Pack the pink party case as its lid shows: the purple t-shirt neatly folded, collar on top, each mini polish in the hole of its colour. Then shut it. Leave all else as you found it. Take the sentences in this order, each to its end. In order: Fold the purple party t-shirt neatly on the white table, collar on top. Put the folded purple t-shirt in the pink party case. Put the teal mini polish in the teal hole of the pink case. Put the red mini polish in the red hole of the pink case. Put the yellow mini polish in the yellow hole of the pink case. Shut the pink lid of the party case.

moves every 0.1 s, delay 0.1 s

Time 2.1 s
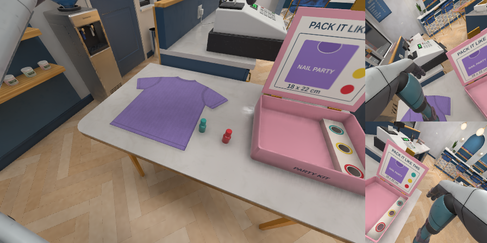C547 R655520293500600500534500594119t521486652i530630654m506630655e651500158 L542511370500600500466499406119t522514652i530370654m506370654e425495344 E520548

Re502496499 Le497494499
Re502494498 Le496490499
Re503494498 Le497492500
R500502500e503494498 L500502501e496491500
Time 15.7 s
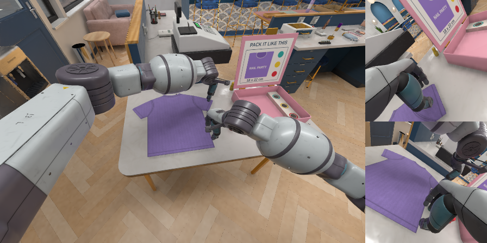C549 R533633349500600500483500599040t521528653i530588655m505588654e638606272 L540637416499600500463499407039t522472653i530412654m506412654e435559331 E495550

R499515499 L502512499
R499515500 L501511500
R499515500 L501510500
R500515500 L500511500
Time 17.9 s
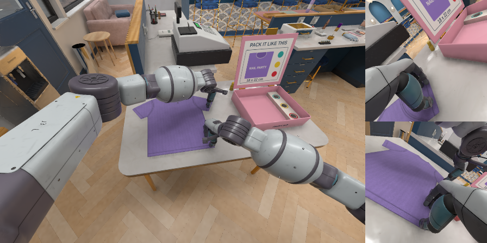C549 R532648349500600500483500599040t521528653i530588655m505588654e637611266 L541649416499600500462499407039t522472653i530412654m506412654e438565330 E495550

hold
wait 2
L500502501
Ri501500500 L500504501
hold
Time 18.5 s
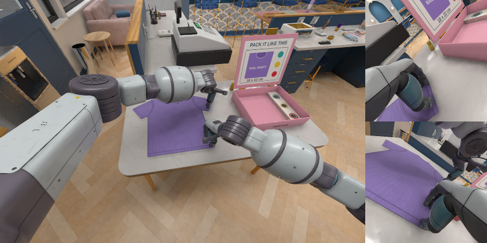C549 R532648349500600500483500599040t521528653i530588655m505588654e637611266 L541650416500600500462499407039t522472653i530412654m506412654e438566330 E495550

L500504500i500499500
Lm499500500
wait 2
Ri499500500 Lt500498500i500502500m500502500
Rt500508499i499495499m500498500 Lt500492499i500504500
Rt501516497i499490498m500496499 Lt501484497i500509499m501505499
Rt502521495i500486497m501494498 Lt502477494i500513497m500507498
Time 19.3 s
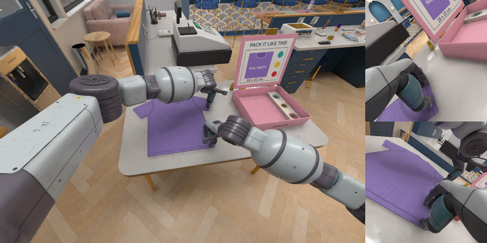C549 R532649349500600500483500599035t521531653i530586654m506587654e637611266 L541650416500600499462499407034t521469653i530415654m506414654e438566330 E495550

Rt503526492i500483495m501491497 L500503500t503476493i500515496m500509498
Rt502517495i500488497m500492499 Lt502484495
Rt500506499i500494499m500495500 Lt500496500i500503500
Rt499498502i500499501 Lt499502502m500501501
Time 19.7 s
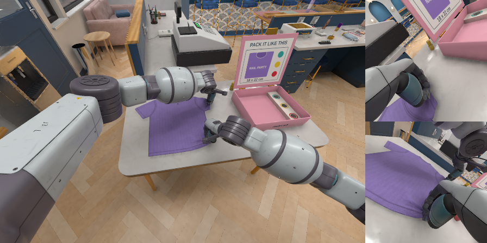C549 R532649349500600500483500599000t524555647i530570650m506578652e637611266 L541651416499600500462499407001t524447647i530428651m506423652e438566329 E495550

Rt499496502i500500501m500499500 Lt499504502i500500501
Rt499495502 Lt499502502i500501501m500502501
Rt499496502i500500501m500498501
Rt500499502 Lt500498500i500502500m500503500
Rt501507498i500495499m500495500 Lt501493498i500505499m500504499
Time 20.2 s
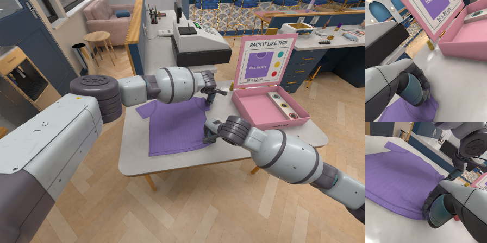C549 R532649349500600500483500599002t522550649i530570652m506576653e637611266 L541651416500600500462500407003t522450650i530429653m506425653e438566330 E495550

Rt501512496i500492498m500494499 Lt501491497i500506498m500505499
Rt501515494i500489497m500493498 Lt501487495i499509497m500506499
Rt502516494i500488496m500493498 Lt502483493i499512495m500506498
Rt503519492i499485494m500493497 Lt503477489i499517493m501507497
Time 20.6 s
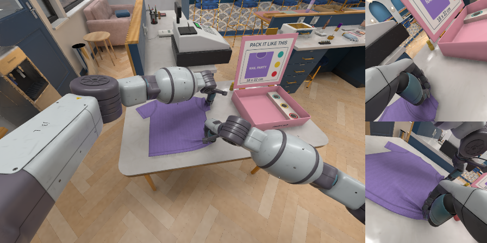C549 R532649349500600500483500599000t522556648i530568652m506570652e637611266 L541651416500600500462500407000t522448650i530430652m506431652e438566330 E495550

Rt503520491i499483493m500493498 Lt503476489i500518493
R500502500t504522490i499481492m501493498 Lt504475488i500519492m500505498
Rt504522489i500480491m501494498 L500501501t504474488i500520492
Rt504523489i499479491m501494497 Li499521492m500505499
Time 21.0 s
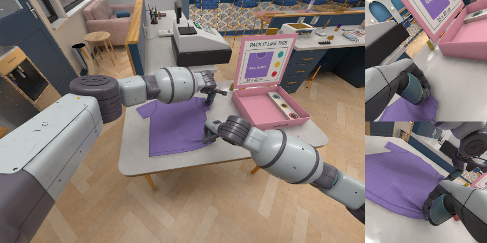C549 R532649349500600500483500599000t522557649i530568653m506566652e637611266 L541651416500600500462500407000t522446649i530430653m506435650e438566330 E495550

Rt504523489m500494497 Lt504474488
Li499520491m501504499
Rt504523488m500493497 Li500521491
Rt505524488i499478490 Lt505478489m500505498
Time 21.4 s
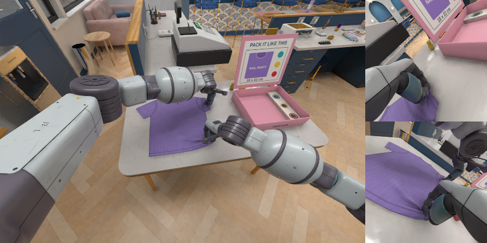C549 R532649349500600500483500599000t521558649i530568653m506565651e637611266 L541650416500600500462500407000t521441648i529431653m506437650e438566330 E495550

hold
hold
Lt504480490m501506498
Lt504482491
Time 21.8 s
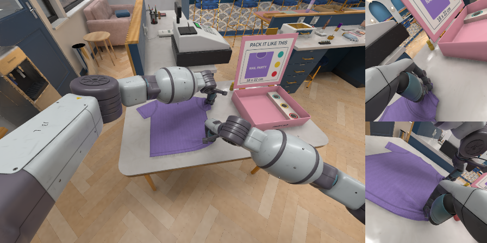C549 R532649349500600500483500599000t519558649i525569653m506565652e637611266 L541651416499600500462499407000t522436647i536437652m506437651e438566330 E495550

hold
Lt504482490
R500501500 L500500500m500507497
R499499500 L499496500501499499500
R499497500 L498493500
R499496500500501499500 L497491500500498498500i493516493
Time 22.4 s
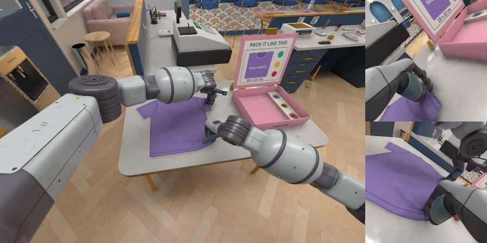C549 R532648349500600500483500599000t519558649i525569654m506565652e636611266 L540649416500600500463501407000t522435647i536437652m506437652e437566329 E495550

R499495500 L497490499500498498500
R498494499501500498500 L496489499500497498500t504481490i494517492
R497494500 L495489499500497498500i497521490
R497494499500500498500 L494489498500497498500
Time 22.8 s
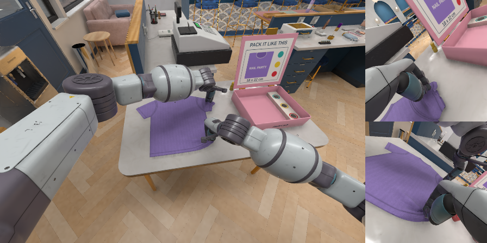C549 R531646349502600501484500599000t519558649i525569654m506565652e635611268 L539645415503600501467502406000t520435647i531434654m505437652e433564329 E495550

R497495500 L493490498500497498500e490493500
R497494499500501499500t502490504i504502501m500504503 L492489499500497498500
R497495499500501498500t502493504i504499501m500501503 L492489499500497498500
R496496499t502494504i504497501m500499502 L493492498500496497500t505485492i498519491m501506497
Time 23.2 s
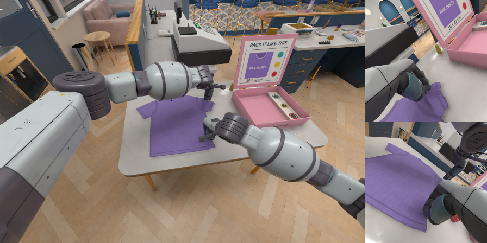C549 R530644348504600500485500599000t520554651i529570654m506566654e633612270 L536641415506600501471503404000t520435647i531434654m505437652e429563329 E495550

Rt501498502i501496500 Lt504492495i499514494m500503499
R499499500501500499500t501502500i500497499 L498499500t502499498i499509497m500501500
Rt502518493i499488495m500494497 Lt501506501i499504499m500498502
R501500500500500500500t504531486i499479491m501490495 Lt500512503i499498501m500495503
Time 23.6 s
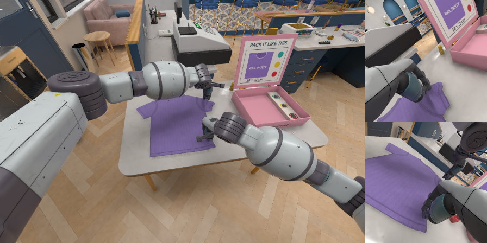C549 R530643348506600501485499599000t521552653i530566654m506564654e632613271 L535640415508600501473503404000t520437647i532434654m505438652e427563329 E495550

Rt504526488i499482492m501492496 Lt500513503i501498501m498494503
R501500501t502511495i500492497m500500499 L502500500t499516504i501495502m498492503
R501500502500500501500t501496500i501501500m499506501 L503501499500500501500t498520505i501491503m498489504
R501500503t501487501i502509501m499512502 L503501499t499517503i500490502m500491502
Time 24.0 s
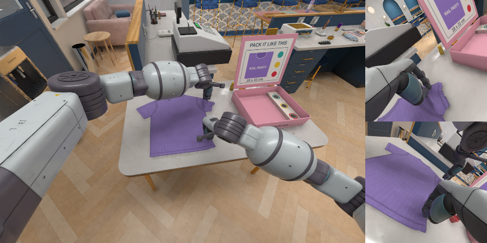C549 R530643349505600501485500599000t520553652i529567654m506564653e633612271 L536640414508600501473503404001t519451650i533429656m503431655e428563329 E495550

R501501502t500491501i502505501m499507502 L503501499500499501500i500494500
R501500502t500491501i501507501m500507501 L503500500500499501500t501507501i499495500m501494500
R501500502500501501500i500502500m500502500 Lt501502501i498498499m501497499
R502500502t500494501i500505500m500505500 L502501500500500501500t502504501i498496499m501495499
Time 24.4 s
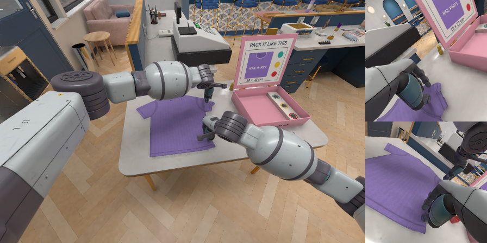C549 R530643350504600501486500599011t520542653i530574655m505573655e633612271 L537640414506600501474503404019t519462652i532422656m504423655e429563329 E495550

Rt501497500i500502500m500503500 L502501499499500501500m501497499
R501501502t501495500i500505500m500505500 L503501499499500502500t501505501i499495500m501494500
R501501502500500501500t501498500i500502500m500502500 L502501500t501503501i500497500m501497500
Rt500496500i500504499m500505499 L503502499t500505501i500495500m501495500
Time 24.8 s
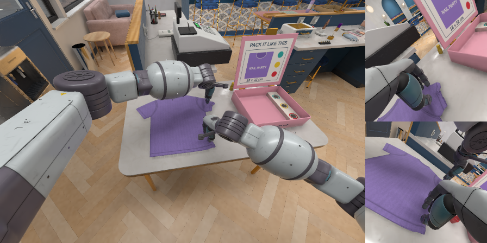C549 R531644350503600501486500599019t521538653i530578655m505578655e633612270 L538640414504600500474502404028t520466653i531418656m505418655e431562330 E495550

R501500501t500499501i500502500m500502500 L502502499500499501500t501502501i499498499m501498500
R500500501500500501500t500496500i500505500m500505500 L502502499t501505500i499495499m500495499
R501501501t500498500i500502500m501502500 L501502500500500501500t501501500i499499499m500499499
Rt500495500i500505500m501505500 L501503500500500501500t500504500i500496500m500496500
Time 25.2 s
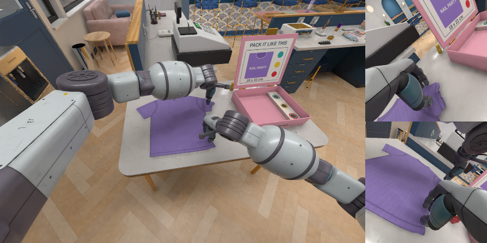C549 R531644351502600501486499599027t521534653i530582655m506582654e634612270 L538641414503600500474501403036t521470653i530414654m506414654e432563330 E495550

R500501501499500501500t500498500i500501500m500501500 L501502500500500501500t500501500i500499500m500498500
R500501501t500496500i500504500m500504500 L501502500500500501500t500505500i500495500m500495500
Ri499501500m500502500 L501503500500500501500t500503500i500497500m500497500
R501501500500501501500t500495500i499505500m500505500 L501503500t500506500i500494500m500495500
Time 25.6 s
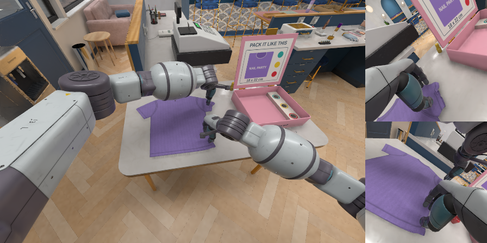C549 R531644351501600500486500599034t521531653i530585655m506586654e634612269 L539642414502600500474501403044t521474653i530410654m506410654e434563330 E495550

Rt500498500i500502500m500501500 L501503500500499501500t500502500i500498500m500498500
R500501500t501496500i500505500m500504500 L501503500t500505500i500496500m500495500
R500502500t501498500i500501500m500501500 L501505500500500501500t500502500i500498500m500498500
R500505500t500495500i500505500m500505500 L500508500t500505500i500495500m500495500
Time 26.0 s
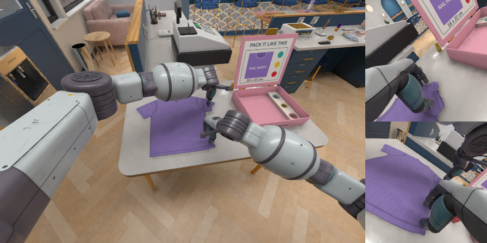C549 R531645351500600500487500599041t521527653i530589655m506589655e634612269 L539643414501600500475500403052t521478653i530406655m506405654e435564330 E495550

R500506500t500493500i500507500m500507500 L500511500500500501500t500507500i500493500m500494500
R500508500t500490500i500510500m500510500 L500514500e504504499
R500508500t500491500i500509500m500509500 L500515500
R500508500i500505500 L499513500i500499500
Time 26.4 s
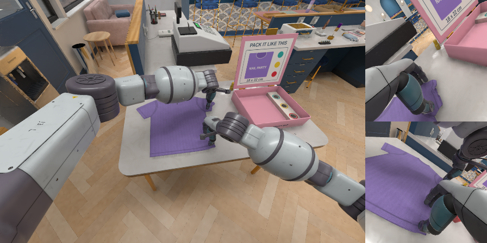C549 R531648351500600500487500599062t521517653i530599655m506599655e634613268 L539649414500600500475500403064t521485653i530399655m506400654e436566330 E495550

R500506500 L500509500
L500503500
L500502500
Lt501500500
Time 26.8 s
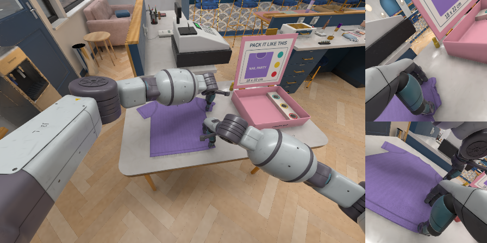C549 R531649351500600500487500599064t521516653i530600655m506600654e634613268 L539651414500600500475500403065t521485653i530399655m506400654e437567329 E495550

Rt500499500
Ri500501500
hold
Rt500502500i500498500m500498500 Lt501498500i500502500m500502500
Rt501505500i500497500 Lt501494500i500503500m500501500
Rt501511499i500493499m500497499 Lt501487500i500508500m500504500
Rt501516498i500490499m500495499 Lt501482498i500511499m500505499
Rt501518497i500488498m500493499 Lt501479497i500513498m500508499
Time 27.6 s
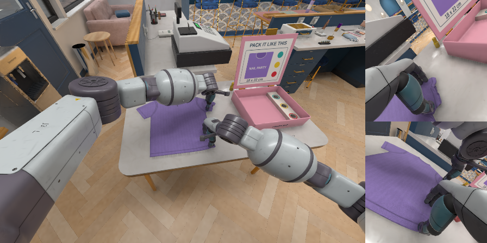C549 R531649351500600500487500599055t522522653i530597654m506598654e634613268 L539650414500600500475500403055t521479653i530404655m506402654e437567329 E495550

Rm500493499 Li500510498m500508499
Rt500506500i500494500m500494500 Lt501493499i500505500m500506500
Rt500499501 Lt500500501i500501501
Rt499496502i500499501 Lt500503501m500502501
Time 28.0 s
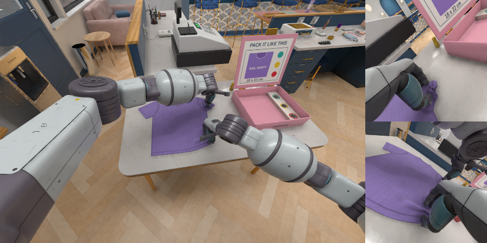C549 R531649351500600500487500599032t522536651i530588654m506590653e634613267 L539651414500600500475500403030t522463651i530416653m506411653e437567329 E495550

R500501500t499495501i500500501 Lt500504501i500499500
Rt499493501i500502500m500501501 Lt500506501i500496500m500499500
Rt500492501i500503500m500502501 Lt499509502i500494501m500497501
Rt500493501i500504500 Lt499509501
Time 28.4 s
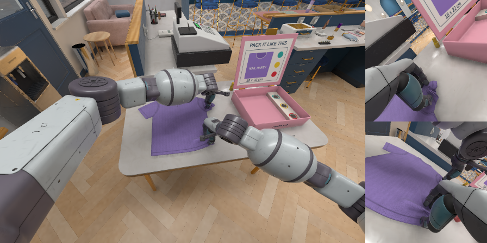C549 R531649351500600500487500599038t521531652i530588654m506590654e634613267 L539651414500600500475500403035t522468652i530413654m506411654e437567329 E495550

Rt500494501 Lt500508501m500497501
Rt500495500i500503500 Lt500506500
Rt500496500m500501500 Lt500505500i500499500
Rt500499500 Lt500501500i500501500m500500501
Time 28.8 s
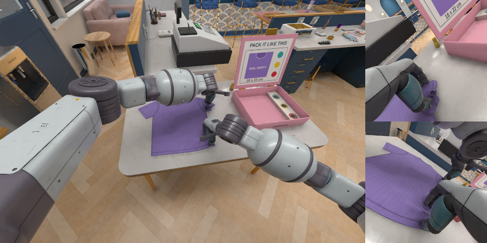C549 R531649351500600500487500599046t521524653i530591654m506591654e634613268 L539651414500600500475500403046t521475653i530409655m506409654e437567329 E495550

Rt500501500 Lt500498500i500502500m500501500
Rt501511499i500494500m500497500 Lt501490499i500506499m500503499
Rt502520496i500488498m500494498 Lt501483497i500510498m500505498
Rt502528493i500483496m500491497 Lt502480496i500512497m500506498
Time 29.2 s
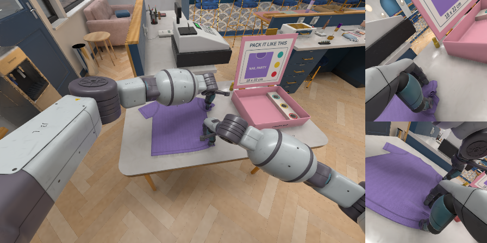C549 R531649351500600500487500599029t522537651i530585653m506587653e634613267 L539651414500600500475500403031t522466651i530417653m506412653e437567329 E495550

Rt502527492i500482495m500489497 Lt502479495i500513497m500507499
Rt501515496i500488497m500492499 Li500510498m500506499
Ri500492499m500494500 Lt501488497i500508498m500506499
Rt500500502i500496501m500497501 Lt500495500i500504500m500505500
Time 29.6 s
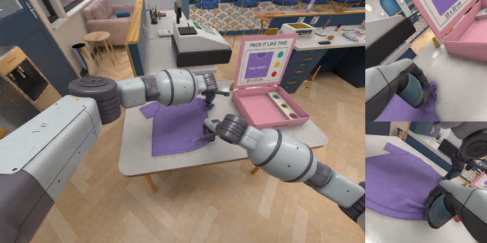C549 R531649351500600500487500599003t523553647i530575651m506579652e634613267 L539651414500600500475500403006t523450648i530428651m506419652e437567329 E495550

Rt500500501i500496500m500497500 Lt500498500m500504500
Rt499497502i500498500m500498501 Lt500499501
Rt499497502i500498500m500497501 L500501500i500503500m500503500
Rt499496502i500500501m500498501 Lt500501501i500502500m500502501
Rt500501500i500497500m500497500 Lt500496499i500504499m500503500
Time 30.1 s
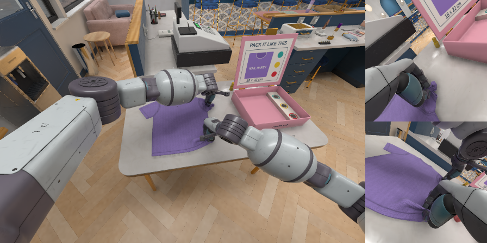C549 R531649351500600500487500599005t523549650i530573652m506576653e634613267 L539651414500600500475500403003t523450649i530429652m506424652e437567329 E495550

Rt500502500 Lt500497499i500504499
Rt500499501i500499500 Lt500499500i500502500m500502500
Rt499496502i500501501 Lt499502502i500501501m500500501
Rt499495502i500502501m500500501 Lt499504502i500499501m500499501
Lt499505502
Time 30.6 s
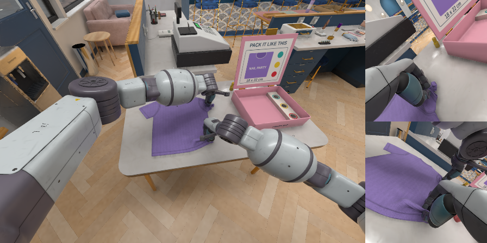C549 R531649351500600500487500599006t522547651i530573653m506575653e634613267 L539651414500600500475500403003t523451650i530429653m506426653e437567329 E495550

Rt500497501 Lm500500501
Rm500499500 Lt499504502i500499501
hold
Rt500499500 Lt500502501
Rt500504499i500498500m500498500 Lt500497499i500504499m500502499
Rt501506498i500496499m500497499 Lt500495498i500505498m500503499
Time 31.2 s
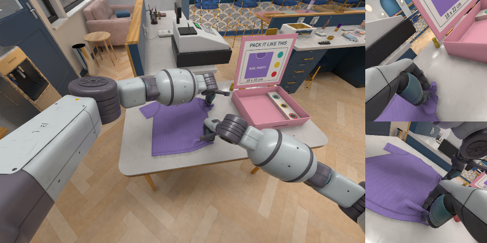C549 R531649351500600500487500599009t522545652i530574654m506574654e634613267 L539650414500600500475500403006t522453652i530428654m506426654e437567329 E495550

hold
Rt500504499i500497499
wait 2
L500501501
Rm500498500
hold
Rt500502500
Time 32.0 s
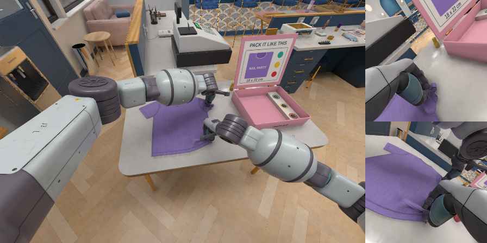C549 R531649351500600500487500599001t522550651i530571653m506572654e634613267 L539651414500600500475500403001t522451651i530431653m506428653e437567329 E495550

Rt500503499i500497499
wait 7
R499500500 L499499500
R499498500 L499497500
R499496500 L498495500
R499494500 L498494500
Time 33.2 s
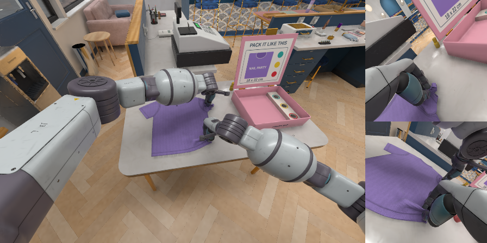C549 R531648351500600500487500599001t522550651i530571653m506571654e634613268 L539650413500600500475500403000t522451651i530431653m506428653e436566329 E495550

R498494499 L497493500
R498494499 L498493500
R498494500 L498493499
R498494500 L498493499
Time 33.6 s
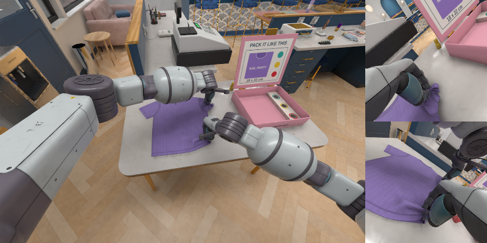C549 R530646351500600500487500599001t522550651i530571653m506571654e633613269 L538647414500600500475500403000t522451651i530431653m506428653e435565329 E495550

R498495500 L498494499
R499496499 L499495500
hold
R500499500
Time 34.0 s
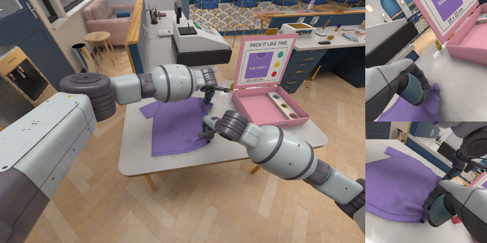C549 R530644351500600500487500599001t522550651i530571653m506571654e633613270 L537644413500600500475500403000t522451651i530431653m506428653e434564330 E495550

hold
hold
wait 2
R499499499 L499498500500499499500e497496501
R499498499 L497495499
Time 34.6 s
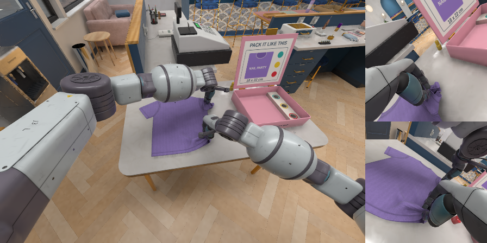C549 R530644351500600500487500599001t522550651i530571653m506571654e633613270 L537644413500600500475500403000t522450651i530431653m506428653e433564330 E495550

R498497499500500499500 L496493499500498498500
R497495500 L496493499500498498500
R497496499500500498500 L495494500500498498500
R497496499500500498500 L495494500500498498500
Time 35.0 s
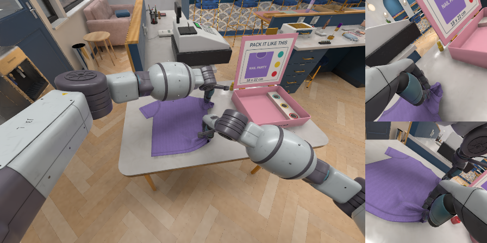C549 R529642350501600500487500599001t522550651i530571653m506571654e631613271 L536642413502600500478501403000t522450651i530431653m506428653e430562330 E495550

R497496499501500498500 L495493499500497498500
R496496499 L494493499500497498500
R497497499500500498500 L493492499500497498500
R496496499500500498500e496498507 L493492499500497498500
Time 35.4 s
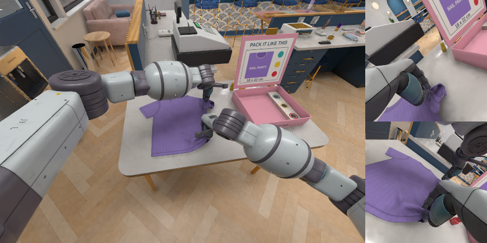C549 R528641350504600501487500599001t522550651i530571653m506571654e630614273 L533639413505600501482502402000t522450651i530431653m506428653e427562329 E495550

R496496499500500498500 L493493499500497497500
R496496499500500498500 L492493499500497497500
R495498497500500497500 L490495498500496497500
R494497498501500497500 L490493498500495496500
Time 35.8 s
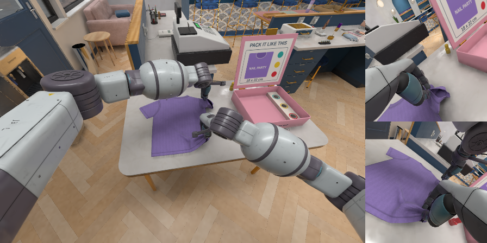C549 R526639350507600501487500599001t522550651i530571653m506571654e627614276 L530636412509600501487503401000t522450651i530431653m506428653e422562328 E495550

R495497498501500496500 L489493498500494495500
R495497499501501496500 L488493498499494495500
R494497498500501496500 L488493498499494495500e485499496
R494497498500500497500 L487493498499494495500e484498496
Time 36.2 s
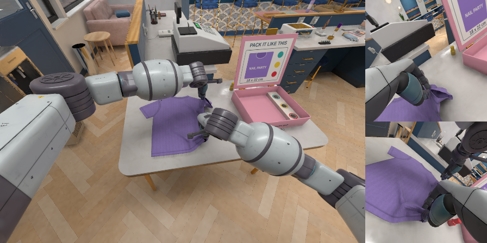C549 R524638349512599502488499599001t522550651i530571653m506571654e624616279 L526633411516599502496503400000t522450651i530431653m506428653e416563326 E495550

R495497498501500496500 L486493498500494495500e483500495
R494498497501500496500 L486495497500494495500e483503494
R493498498501501496500 L486496498500494495500
R493499498500501496500 L486497498499494495500
